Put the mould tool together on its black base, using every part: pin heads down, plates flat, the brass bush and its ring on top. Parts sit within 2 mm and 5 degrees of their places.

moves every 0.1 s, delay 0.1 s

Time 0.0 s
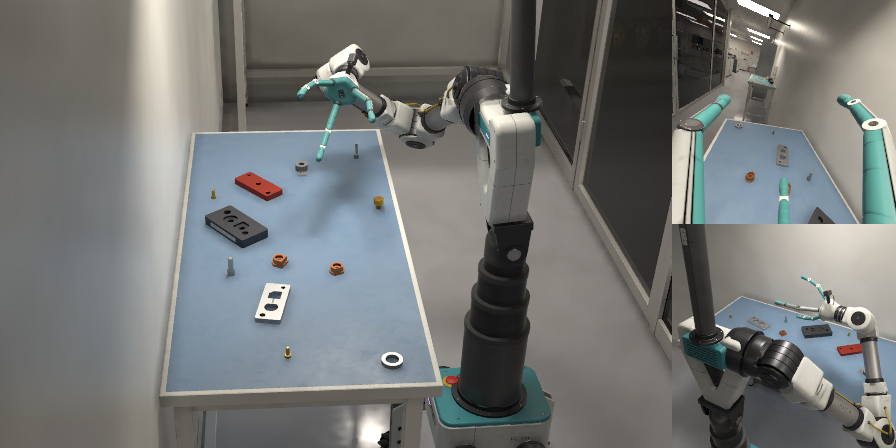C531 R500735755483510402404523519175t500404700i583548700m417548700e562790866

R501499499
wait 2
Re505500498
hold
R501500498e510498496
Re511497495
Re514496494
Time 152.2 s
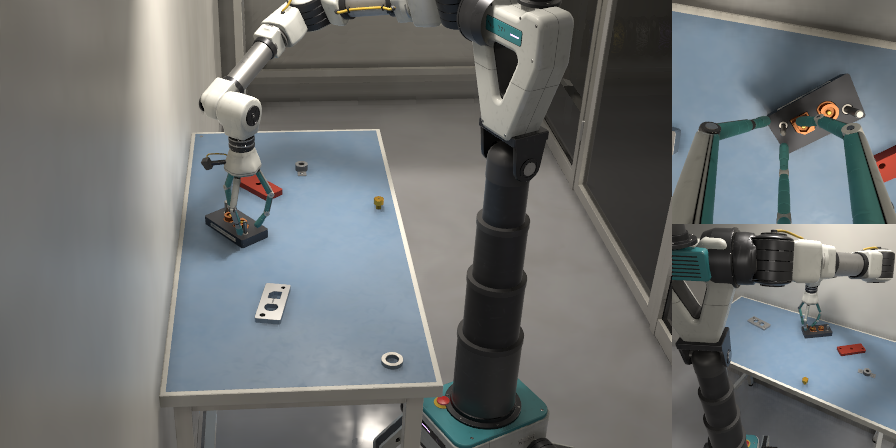C531 R450799751500600499530501595057t500464700i531518699m471517700e489689822

Rt500483500i524514498m485509500
Rt500490500i514509499
Ri500500501
Ri493496502
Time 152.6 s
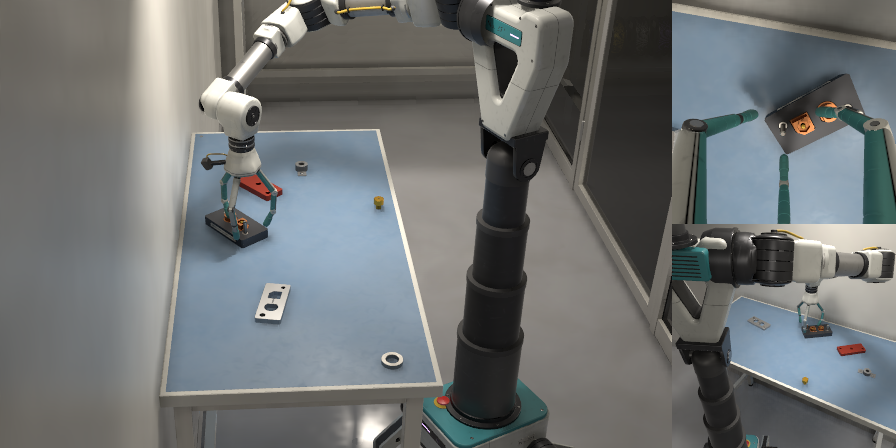C531 R450799751500600499530501595095t500448700i551530699m456525700e489689822

Ri493496501
R501497499
R501494499
R502485499
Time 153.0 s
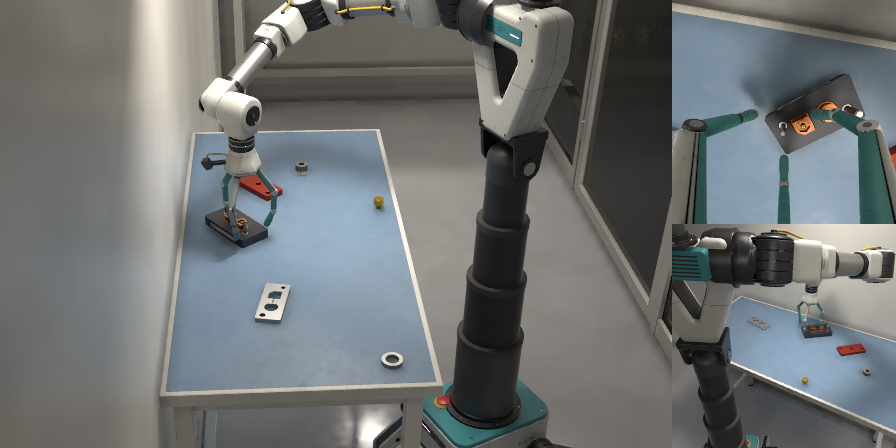C531 R450799751500600499530501595090t500448700i545526700m456525700e489688822

R503475498500498501500
R505467492499492504500
R507465484499485508500
R509470476499481511500
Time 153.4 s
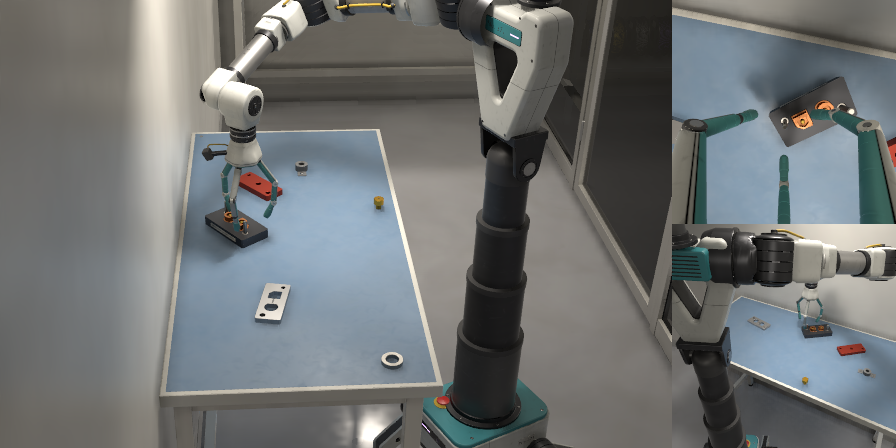C531 R450790749496600498523503597090t500448700i545526700m456525700e490685825

R511476472499479512500
R512482469498479513500
R513486468498479513500
R512489468499479513500
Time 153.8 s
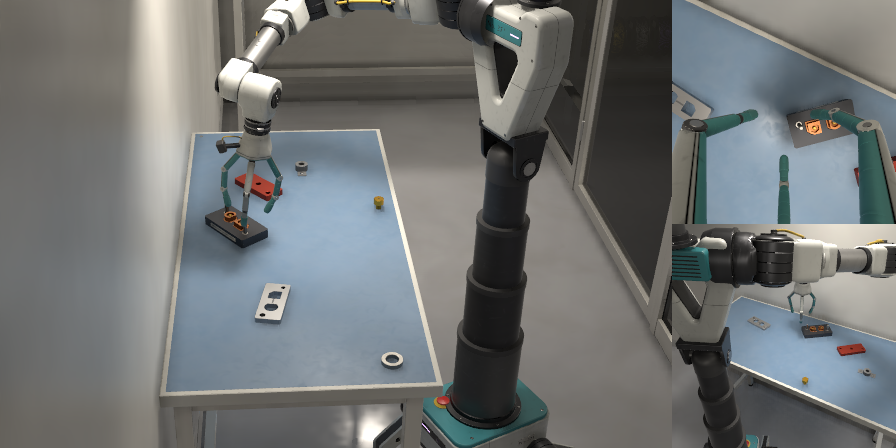C531 R453783739483598494498506600090t500448700i545526700m456525700e489683824

R512492468499479512500
R512494468500479512500e494498490
R512496469500479512500
R512496469500478512500
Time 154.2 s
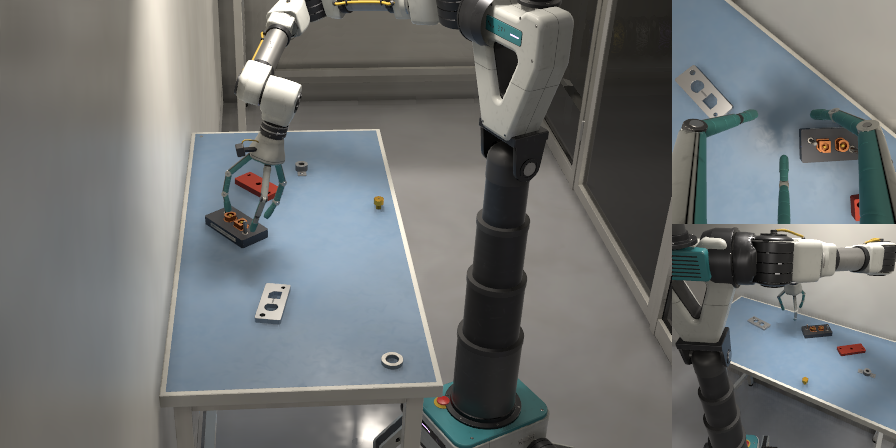C531 R455781728471595488473504596090t500448700i545526700m456525700e487683820

R512498469501478511500
R511499468502478510500
R510500468503478508500
R510501467505478503500
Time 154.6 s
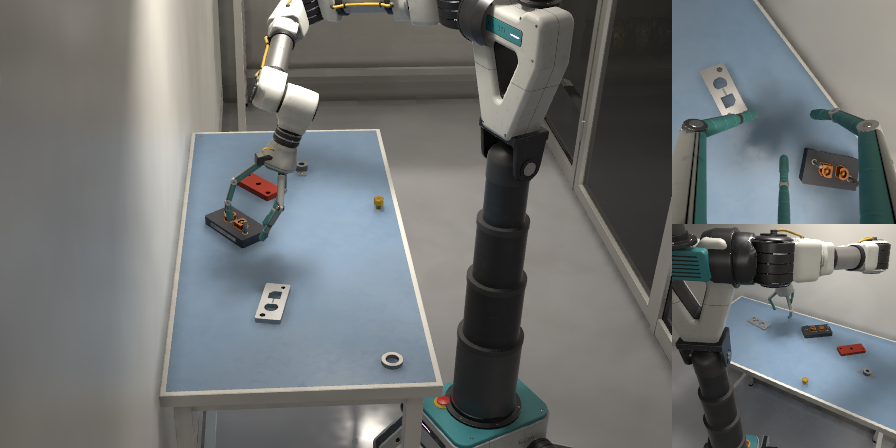C531 R458781717464591481449498586090t500448700i545526700m456525700e484684814

R509502467507478499500
R508504467509478496500
R507505467510478495500
R507507468510478494500
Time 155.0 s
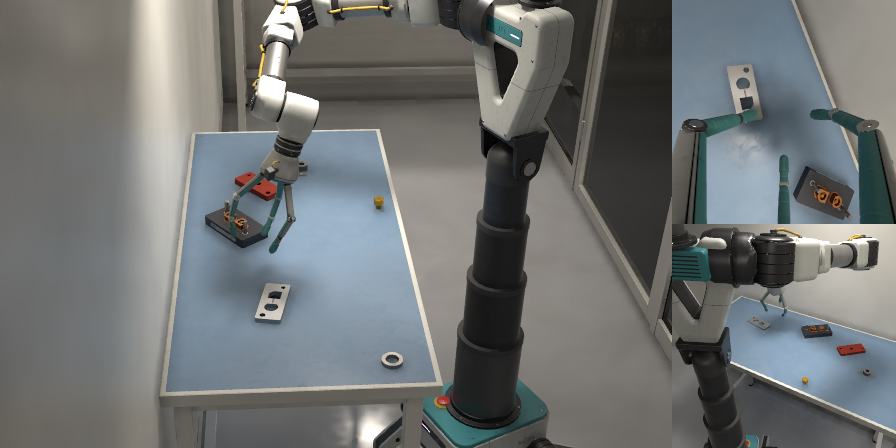C531 R461782706471594481429492570090t500448700i545526700m456525700e481684803

R507508469510478494500e491500462
R507511469510479493500
R507513469510479493500
R507517470509479492500
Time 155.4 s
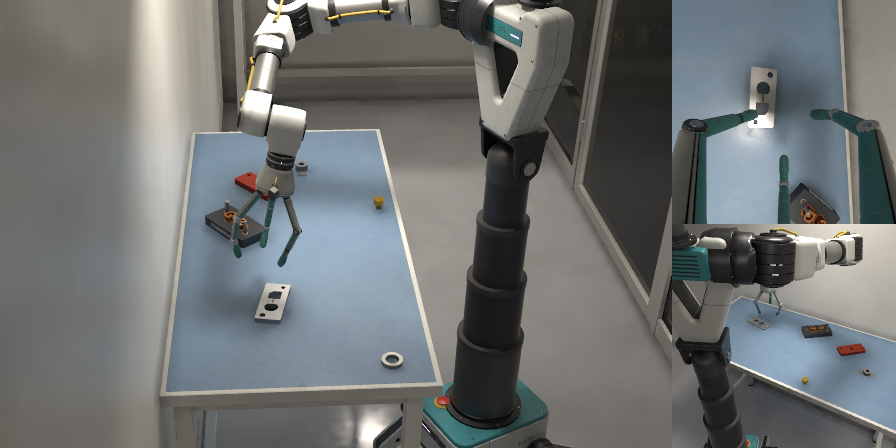C531 R464786696483598487413491549090t500448700i545526700m456525700e478685789

R507521472509479492500
R506526475509479491500
R505529478509480492500
R503530484507482493500
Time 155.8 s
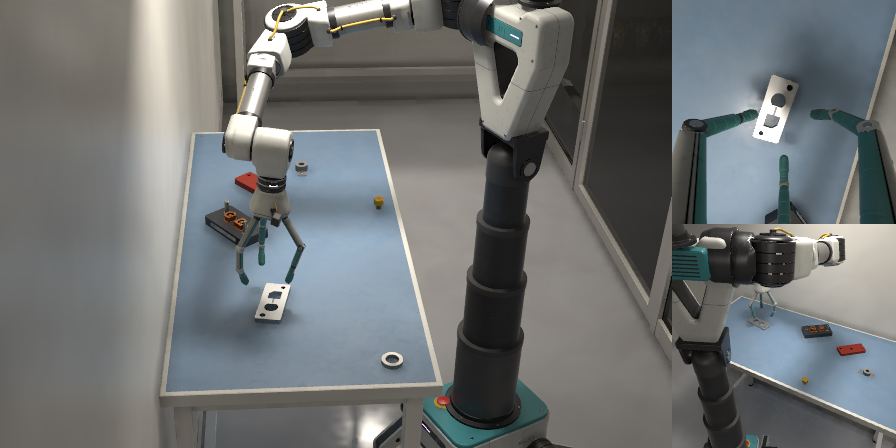C531 R466795688495600495403497526090t500448700i545526700m456525700e478690774

R503527490505486495500
R502517495503491497500
hold
R501501499
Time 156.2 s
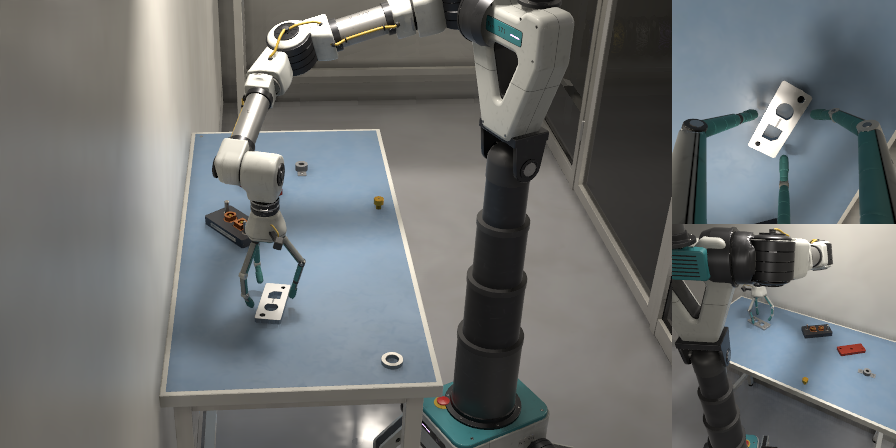C531 R467802686501600500401501513090t500448700i545526700m456525700e480695767

hold
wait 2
R501500500
R501505500t500503500i497498500m503498500
R500510501t500507499i491494499m509495499
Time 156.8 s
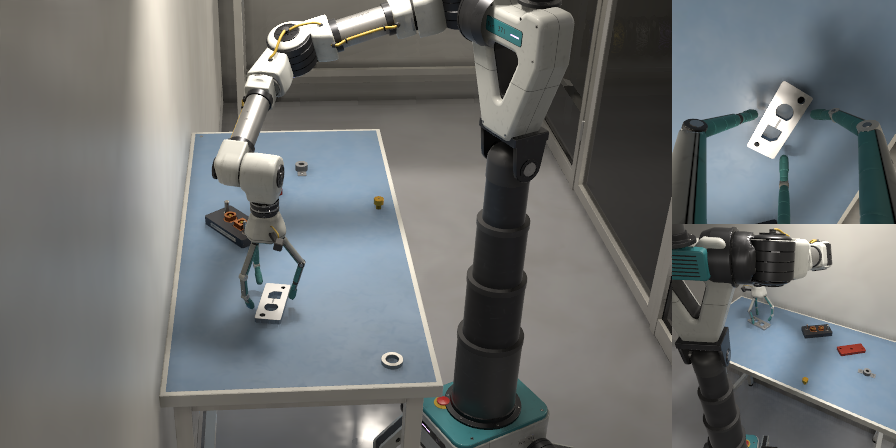C531 R467802686501600500401501513090t500448700i545526700m456525700e480695767

R501513501500501500500t500502500i498498500m502499500
R501513501i502501500m497502500
R501509500t500497500
Rm498501500
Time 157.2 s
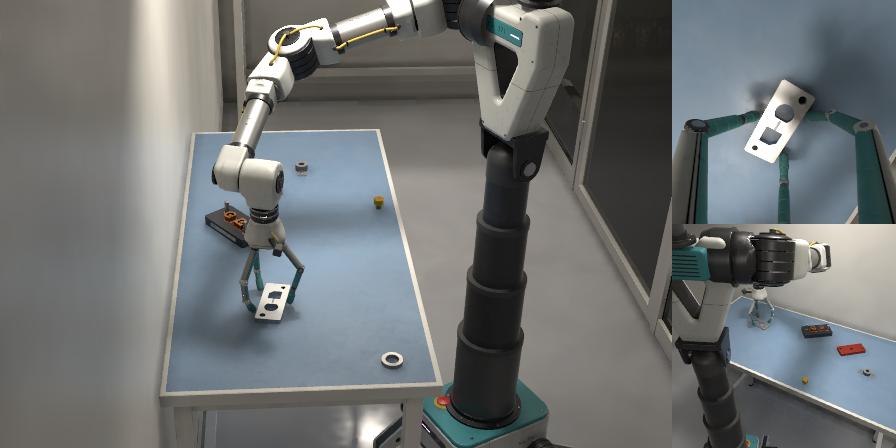C531 R467807686501600500401501513084t500451700i542524699m458524700e481698766

hold
hold
hold
Rt500506500i495497500m505497500
Rt500511500i490495500m510494500
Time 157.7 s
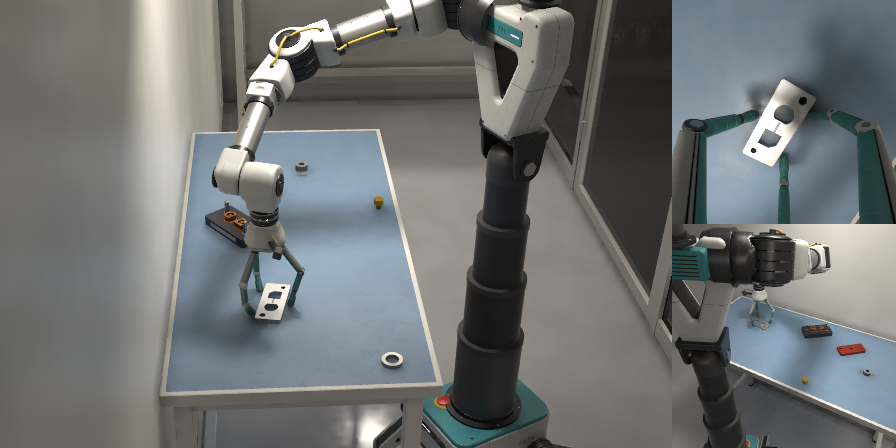C531 R467808686501600500401501513083t500452699i542524699m458524700e481698766

Rt500512500i490494500m510494500
Rt500501500i499499500m501499500
Rt500507499i494494499m507494498
Rt500514498i486489497m515489497
Rt500518497i482487496m518487496
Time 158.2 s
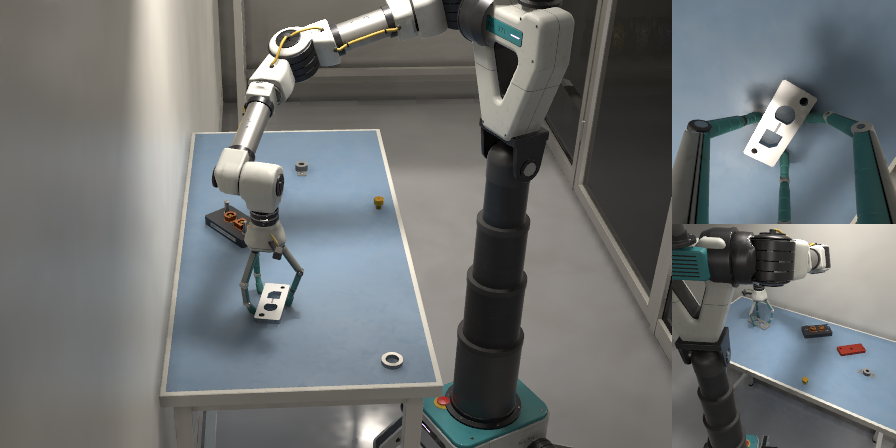C531 R467808686501600500401501513070t500456699i534521699m466521699e481698766

Rt500518497i486488497m513488497
Rt500523496i488485497m511486497
Rt500521497i490484497m509485497
Ri491483497m509484497
hold
Ri492482497m507483497
hold
R501497499t500522496i493483497m506484497
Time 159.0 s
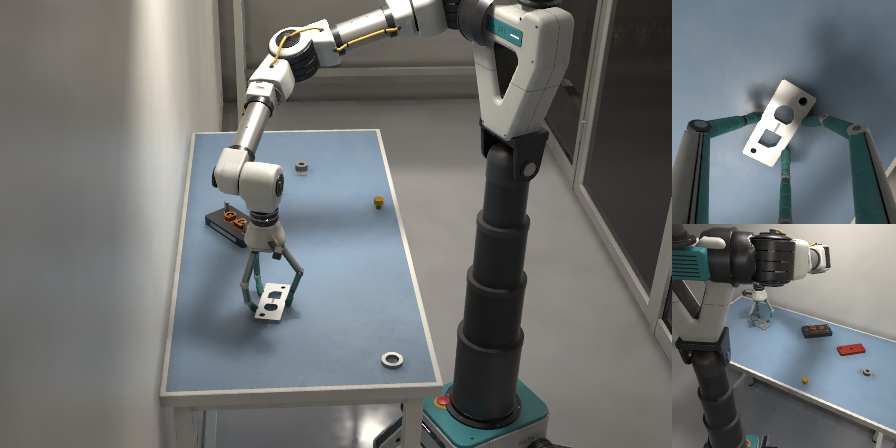C531 R467808686501600500401501513062t500456700i528519699m472519699e481698766

R501488500i494483497m506484497
R501477500499502501500
R501466503497508504500i495482497m505484497
R501460507495514506500
